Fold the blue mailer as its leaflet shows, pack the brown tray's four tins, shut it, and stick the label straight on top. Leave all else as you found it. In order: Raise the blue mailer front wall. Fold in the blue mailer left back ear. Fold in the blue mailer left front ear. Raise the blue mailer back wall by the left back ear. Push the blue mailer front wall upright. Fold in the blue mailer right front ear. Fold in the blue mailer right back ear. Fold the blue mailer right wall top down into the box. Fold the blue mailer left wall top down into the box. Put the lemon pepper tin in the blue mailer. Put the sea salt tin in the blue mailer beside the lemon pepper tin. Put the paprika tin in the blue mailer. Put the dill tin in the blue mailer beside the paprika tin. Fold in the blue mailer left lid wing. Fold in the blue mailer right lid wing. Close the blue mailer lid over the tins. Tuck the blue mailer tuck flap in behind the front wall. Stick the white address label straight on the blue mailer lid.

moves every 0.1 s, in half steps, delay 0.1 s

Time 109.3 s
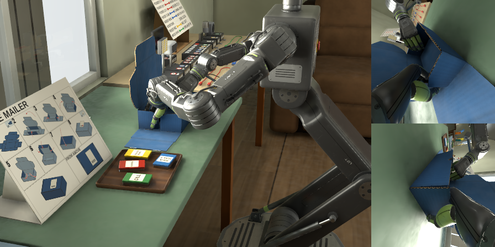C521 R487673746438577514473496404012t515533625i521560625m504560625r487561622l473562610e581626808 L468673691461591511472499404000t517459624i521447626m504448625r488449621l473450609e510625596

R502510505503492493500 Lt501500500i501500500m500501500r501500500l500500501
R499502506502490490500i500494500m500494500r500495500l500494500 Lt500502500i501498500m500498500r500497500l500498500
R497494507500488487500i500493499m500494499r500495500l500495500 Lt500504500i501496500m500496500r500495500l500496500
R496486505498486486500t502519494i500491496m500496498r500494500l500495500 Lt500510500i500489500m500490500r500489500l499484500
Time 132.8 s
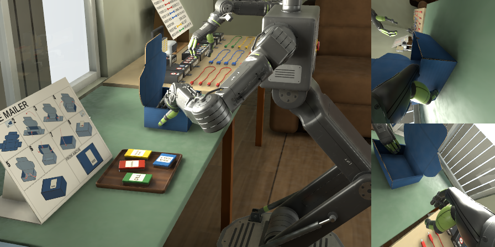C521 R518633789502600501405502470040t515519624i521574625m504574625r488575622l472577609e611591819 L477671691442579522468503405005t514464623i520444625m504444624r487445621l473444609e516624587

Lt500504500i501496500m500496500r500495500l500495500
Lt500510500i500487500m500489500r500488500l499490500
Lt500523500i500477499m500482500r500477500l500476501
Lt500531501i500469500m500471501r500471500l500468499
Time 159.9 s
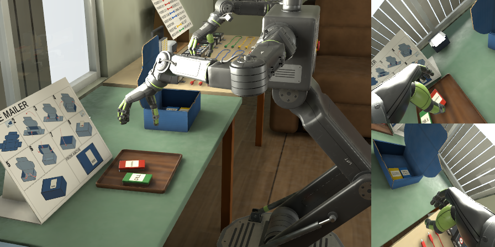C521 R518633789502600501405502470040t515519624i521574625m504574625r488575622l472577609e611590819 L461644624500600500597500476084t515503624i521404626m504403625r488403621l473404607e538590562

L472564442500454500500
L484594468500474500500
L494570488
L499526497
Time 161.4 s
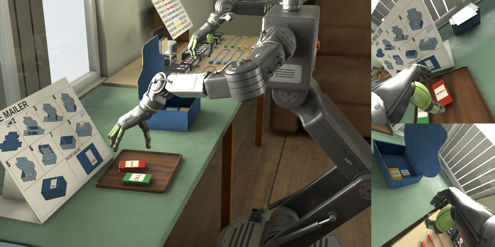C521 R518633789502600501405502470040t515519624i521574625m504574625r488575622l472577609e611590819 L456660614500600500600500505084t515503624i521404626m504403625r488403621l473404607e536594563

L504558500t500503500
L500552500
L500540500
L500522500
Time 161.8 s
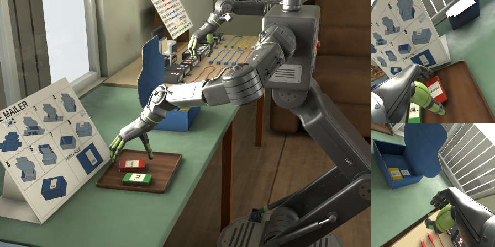C521 R518633789502600501405502470040t515519624i521574625m504574625r488575622l472577609e611590819 L456670614500600501600500505094t515508624i521399626m504399625r487398621l472399604e534597564

L502510501
hold
hold
hold
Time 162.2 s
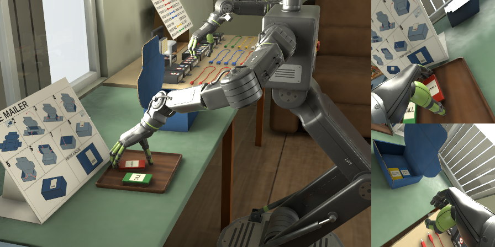C521 R518633789502600501405502470040t515519624i521574625m504574625r488575622l472577609e611590819 L456674614500600500600500505094t515508624i521399626m504399625r487398621l472399604e534598565

Lt500489500i500512500m500512500r500513500l501508504
hold
Lt500490499i500509499m500512500r500512500l501509504
Lt500498500i500498500m500500501r500501500
Lt500485502i500503501m500501500r500502500l500501500
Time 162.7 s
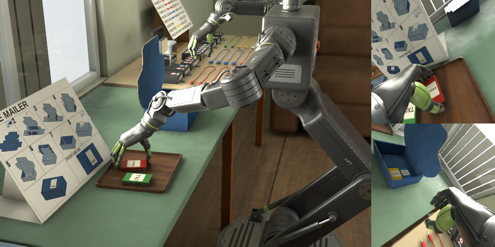C521 R518633789502600501405502470040t515519624i521574625m504574625r488575622l472577609e611590819 L456674614500600500600500505077t515501624i521409625m504409625r487409621l473408608e534598565

Lt500473501i499510501m500504500r500503500
Lt500471500i499513501m500507499
Lt500472498i500515500m500510499r501505500l500501500
Lt499473498
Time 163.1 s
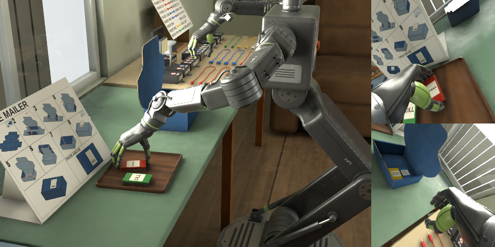C521 R518633789502600501405502470040t515519624i521574625m504574625r488575622l472577609e611590819 L456674614500600500600500505075t516497625i521408626m504408625r487408621l473409608e534598565

hold
hold
hold
L500444500500510500500
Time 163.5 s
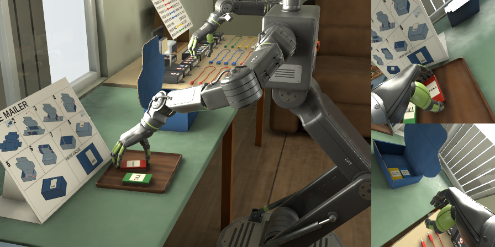C521 R518633789502600501405502470040t515519624i521574625m504574625r488575622l472577609e611590819 L456674614500600500600500505074t516498625i521409626m504408625r488408621l473411609e534598565

L502390501500522500500
L506368510500530500500
L515380525500538500500
L526416552500550500500
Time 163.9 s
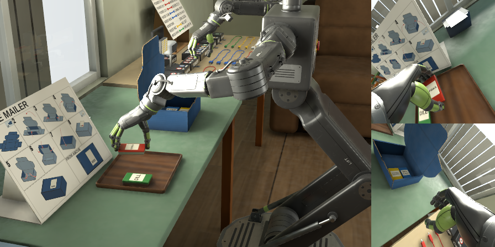C521 R518633789502600501405502470040t515519624i521574625m504574625r488575622l472577609e611590819 L457656614500600500600500492074t516498625i521409626m504408625r488408621l473411609e538591562

L538454578500560500500
L545480592500566500500t498472498m501509499
L546490595500568500500
L546494595501566498500e464524516
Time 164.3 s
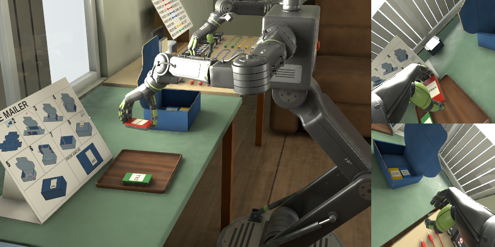C521 R518633789502600501405502470040t515519624i521574625m504574625r488575622l472577609e611590819 L464644629499600500587501451074t515498625i521409626m504408625r488408621l473411609e538590562

L546494595501566498500e457524520
L548494596500568500500
L548494596500568500500
L548494596500566500500t500471498i499513500
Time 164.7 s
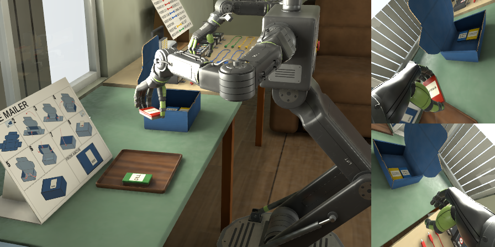C521 R518633789502600501405502470040t515519624i521574625m504574625r488575622l472577609e611591819 L474643649500600500553500415074t514498625i521409626m504408625r488408621l473411609e529595567

L548492596500566500500
L548494596501566498500
L548496600501564498500
L545504610500552500500e426532595
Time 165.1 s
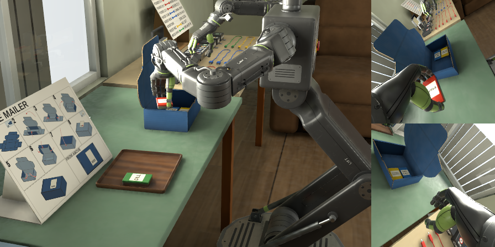C521 R518633789502600501405502470040t515519624i521574625m504574625r488575622l472577609e611590819 L484642670500600500506500400074t514498625i521409626m504408625r488408621l473411609e515604579

L542514617500536500500t501472499e432526601
L536524619502518501500
L531528612
L518516569
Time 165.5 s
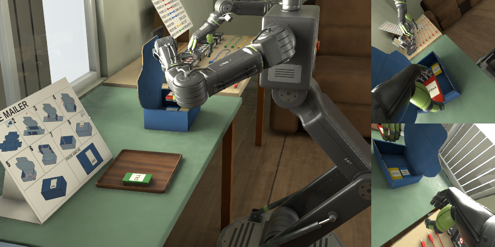C521 R518633790502600501405502470040t515519624i521574625m504574625r488575622l472577609e611591819 L493645695500600500477500403074t515498625i521409626m504408625r488408621l473411609e500610600

L508504521
hold
hold
hold
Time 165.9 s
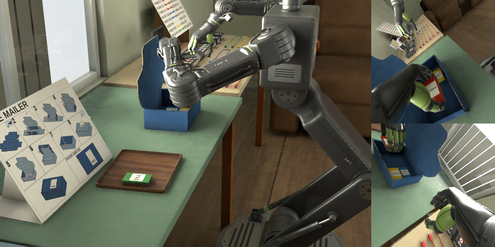C521 R518633790502600501405502470040t515519624i521574625m504574625r488575622l472577609e611590819 L495647704499600500477500403074t515498625i521409626m504408625r488408621l473411609e498613608

L500498500
L501514498
L504544497
L504568495
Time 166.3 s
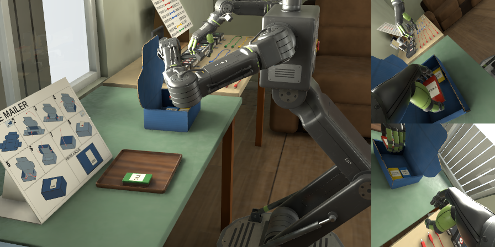C521 R518633790502600501405502470040t515519624i521574625m504574625r488575622l472577609e611590819 L495648704499600500477500403074t515498625i521409626m504408625r488408621l473411609e498613608

L503574495
L502574496
L501572498
L501562498
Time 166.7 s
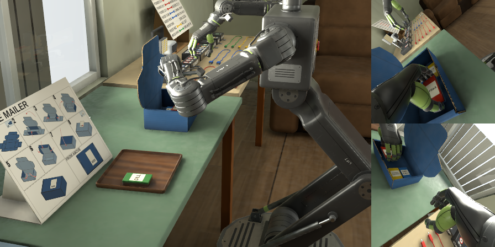C521 R518633790502600501405502470040t515519624i521574625m504574625r488575622l472577609e611591819 L495664704500600500478500403074t515498625i521409626m504408625r488408621l473411609e501620607

L501544498
L502524496
L502508496
hold
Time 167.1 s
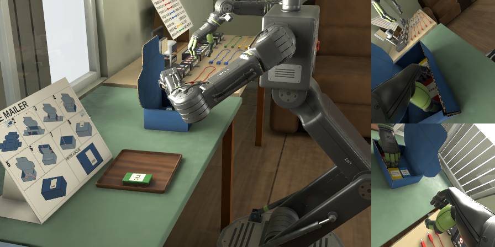C521 R518633790502600501405502470040t515519624i521574625m504574625r488575622l472577609e611591819 L495674704500600501478500403074t515498625i521409626m504409625r488408621l473411609e503625607

hold
L501500498498500499500t500478500i500510501m500506500r500504501
Lt500493500i500503500m500502500r500501500
Lt500501500i500499500m500499500r500499500l500499500
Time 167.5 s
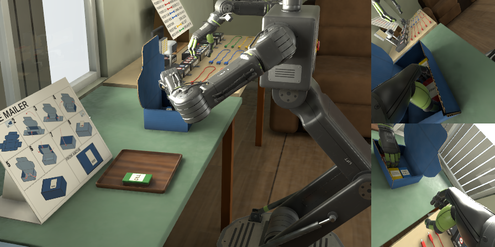C521 R518633790502600501405502470040t515519624i521574625m504574625r488575622l472577609e611591819 L495674704500600500478500403075t515499625i521409626m504408625r488408621l473411609e503625607

Lt500503500i500497500m500497500r500497500l500497499
L502500496t500504500i500496500m500496500r500496500l500496499
hold
Lt500500501
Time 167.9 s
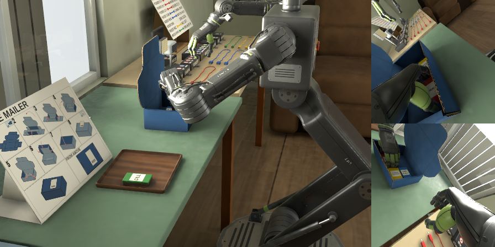C521 R518633790502600501405502470040t515519624i521574625m504574625r488575622l472577609e611591819 L495675704500600500478500403083t515503625i521405626m504405625r487405621l473407608e503625607

Lt500499500m500498500r500499500
hold
hold
L501490498
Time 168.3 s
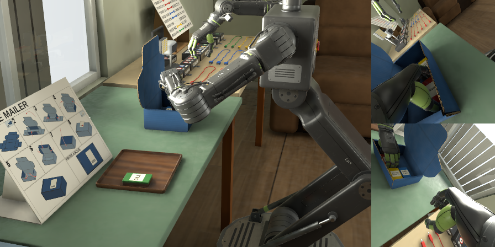C521 R518633790502600501405502470040t515519624i521574625m504574625r488575622l472577609e611591819 L495675704500600500478500403083t515502625i521404626m504403625r487403621l473406608e503625607

L501444498m500501500e486472498
L500394496t500501500i500498500m500499500r500497500l500495498
L497376479l500494497
L492384456t500502500r500498500
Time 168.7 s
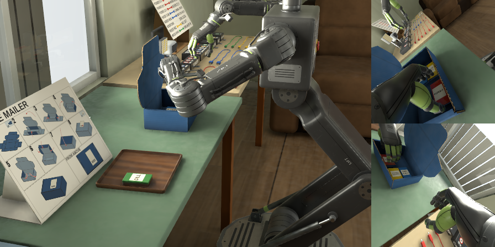C521 R518633790502600501405502470040t515519624i521574625m504574625r488575622l472577609e611591819 L495660703500600500478500403085t515503625i521403626m504403625r487402621l473404606e501620607

L484410422l499498499
L476440393500496500500
L470464377500482500500l499498499
L467480374501466498500
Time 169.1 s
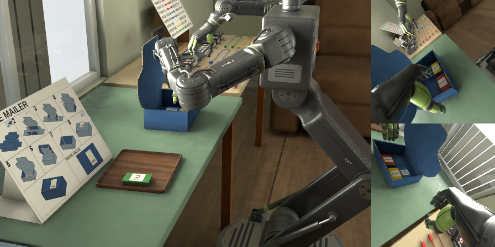C521 R518633790502600501405502470040t515519624i521574625m504574625r488575622l472577609e611591819 L491643685499600500480500402087t515504625i521402626m504402625r487401621l473403606e504610594

L464492375501452498500e586452399
L463500374498442499500
L464504375498438499500
L464504376500438500500
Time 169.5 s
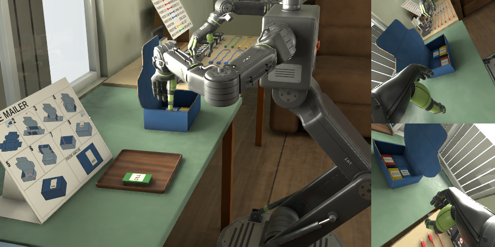C521 R518633789501600501405502470040t515519624i521574625m504574625r488575622l472577609e611590819 L483642658500600500518500402087t515504625i521402626m504402625r487401621l473403606e522600572

L462502376499438502500
L462502376499436502500
L463504378500438500500
L462504376500438500500
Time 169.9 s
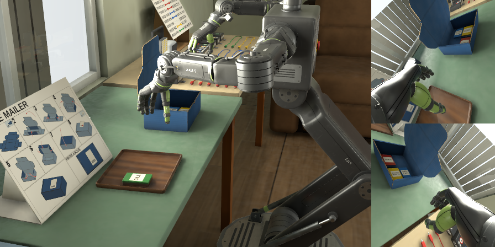C521 R518633789502600501405502470040t515519624i521574625m504574625r488575622l472577609e611590819 L475643632499600501561501421087t515504625i521402626m504402625r487401621l473403606e541587561

L462504376498438499500e546468491
L462504376498438499500e536478495
L463510378499438502500e526484497
L466522386499442502500
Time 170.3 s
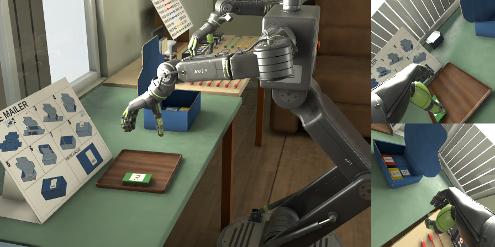C521 R518633789502600501405502470040t515519624i521574625m504574625r488575622l472577609e611591819 L467644605500600501590500456087t515504625i521402626m504402625r487401621l473403606e552579559

L476560424499460502500
L489596462498480499500
L496572489
L498526499
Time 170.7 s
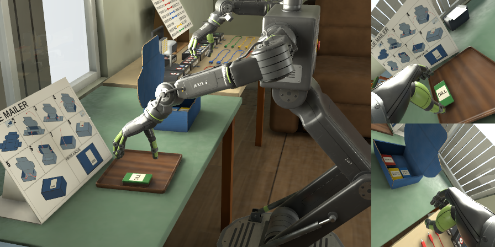C521 R518633789501600501405502470040t515519624i521574625m504574625r488575622l472577609e611590819 L463659591500600500598500480087t515504625i521402626m504402625r487401621l473403606e552580559

hold
hold
L507520503t500503500i500496500m500496500r500497500l499495498
L510544502500498500500
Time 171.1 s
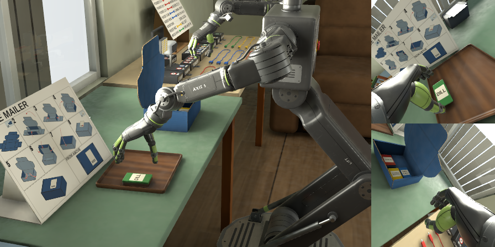C521 R518633789501600501405502470040t515519624i521574625m504574625r488575622l472577609e611590819 L462660591500600500598500480088t515505625i521402626m504402625r487401621l473403606e550581559

L508556502i500498500
L503554499l500498499
L500540500
L500524500
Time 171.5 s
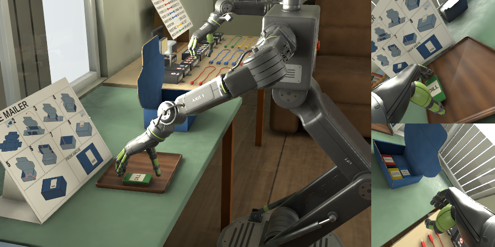C521 R518633789502600501405502470040t515519624i521574625m504574625r488575622l472577609e611590819 L464672591500600500598500481094t515507624i521399626m504398625r487398621l472400604e547583559

L502510501
hold
hold
L500498500
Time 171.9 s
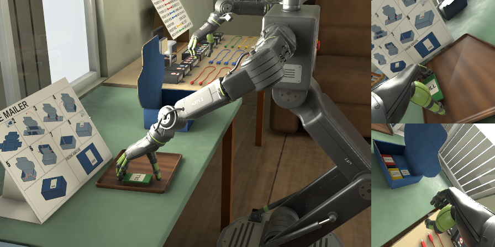C521 R518633789502600501405502470040t515519624i521574625m504574625r488575622l472577609e611590819 L464674591500600500598500481094t515507624i521399626m504398625r487398621l472399604e546585560

Lt500495500i500505500m500506500r500507500l500505502
Lt500489500i500512500m500512500r500513500l500510504
Lt500490499m500512500r500513500l500508503
Lt500491499i500510499m500511500r500506500l500509503
Lt500495501i499500500m500501500r500501500l500503501
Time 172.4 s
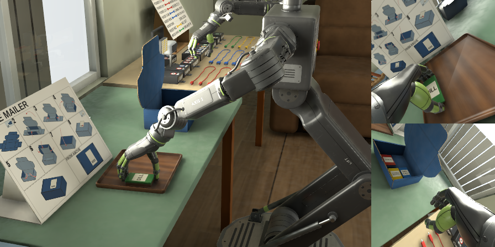C521 R518633789502600501405502470040t515519624i521574625m504574625r488575622l472577609e611590819 L464674591500600500598500481077t515501624i521409626m504409625r487409621l472408608e546585560

Lt500483501i500505501m500502500r500502500
Lt500471500i500510501m500504500r500503500
Lt500469499i500514501m500508500r501504500
Lt499470498i500516500m500510499l500501501
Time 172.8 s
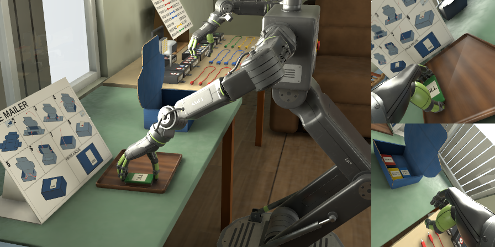C521 R518633789502600501405502470040t515519624i521574625m504574625r488575622l472577609e611590819 L464674591500600500598500481075t516498625i521408626m504408625r487408621l472411609e546585560

Lr501505501
hold
hold
hold
hold
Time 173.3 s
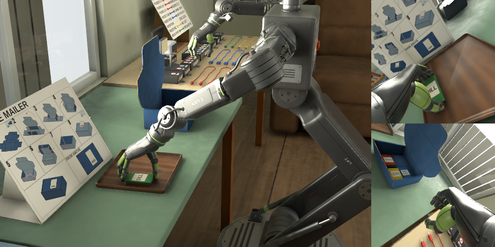C521 R518633789502600501405502470040t515519624i521574625m504574625r488575622l472577609e611590819 L464674591500600500598500481074t516498625i521408626m504408625r488408622l472412610e546585560

L500446500500508500500
L499396502500516500500
L500372509499522502500
L504384524500528500500
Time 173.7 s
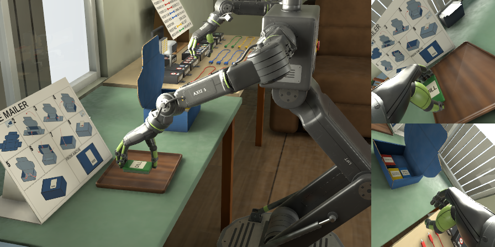C521 R518633789502600501405502470040t515519624i521574625m504574625r488575622l472577609e611590819 L463660591500600500597500474074t516498625i521409626m504408625r488408622l472412610e550581559

L500412560500536500500
L497448596501544498500m501510499r500504500
L496476615501546498500
L495490622501546498500
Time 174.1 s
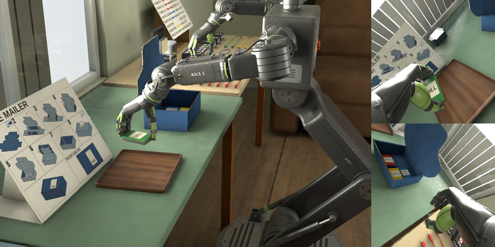C521 R518633789501600501405502470040t515519624i521574625m504574625r488575622l472577609e611590819 L463644606500600500585500448074t516498625i521409626m504408625r487408622l472412610e551579559

L496494624500546500500
L497494623502546501500
L498494621502546501500
L497494623500546500500e415552548
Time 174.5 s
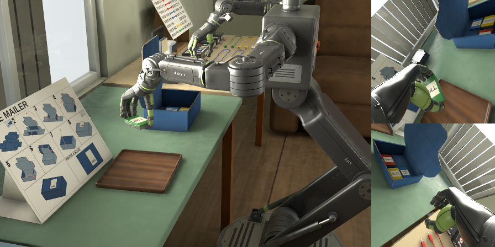C521 R518633789502600501405502470040t515519624i521574625m504574625r488575622l472577609e611590819 L463643632500600500563500422074t516498625i521409626m504408625r487408622l472412610e537591563

L497494623500546500500
L497492614502542501500
L501494572502526501500
hold
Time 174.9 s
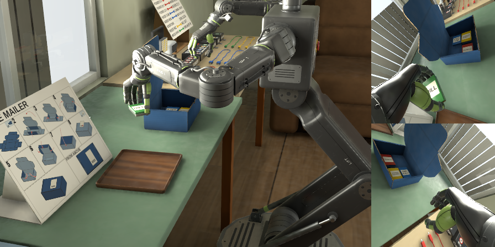C521 R517633789502600501405502470040t515519624i521574625m504574625r488575622l472577609e611591819 L462642657500600500534500406074t516498625i521409626m504408625r487408622l472412610e518601575

L501498498500500500500
hold
hold
hold
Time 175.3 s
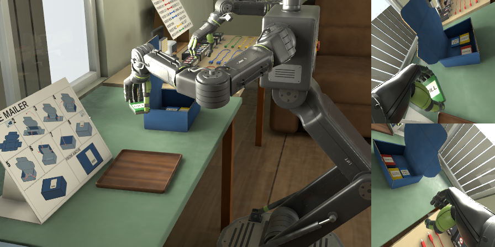C521 R518633789501600501405502470040t515519624i521574625m504574625r488575622l472577609e611591819 L462642658500600500533500406074t516498625i521409626m504408625r487408622l472412610e516603577

hold
L503498499 B496497503
B486490510
B475482518
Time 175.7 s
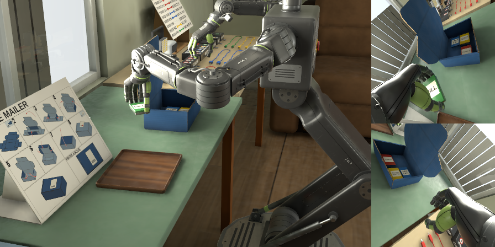C521 R517633789502600501405502469040t515519624i521574625m504574625r488575622l472577609e612591820 L463643657500600500534500406074t516498625i521409626m504408625r487408622l472412610e517603577

B467477523
B467477522
B476483516
B490493507
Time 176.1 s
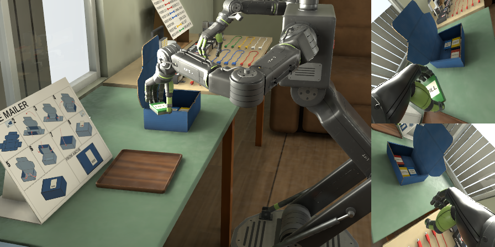C521 R529633790501600501407501463040t515519624i521574625m504574625r488575622l472577609e619590825 L482641654499600500540501408074t516498625i521409626m504408625r487408622l472412610e538602577

hold
hold
hold
Lt498470497
